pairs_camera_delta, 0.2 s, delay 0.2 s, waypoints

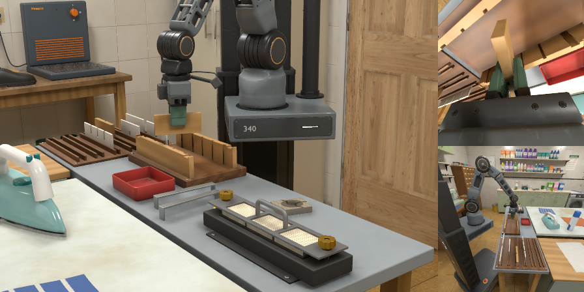R -105 -66 1500, 1 96 27, 25 26 -93, 11. Base. Camera 460, -2 -96 -27

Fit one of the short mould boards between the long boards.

position x=+65 y=+26 z=-68 rotation rx=-0.8 ry=-19.1 rz=-5.9 grip=-11 | base forward=+1 left=+0 turn_left=+0.1
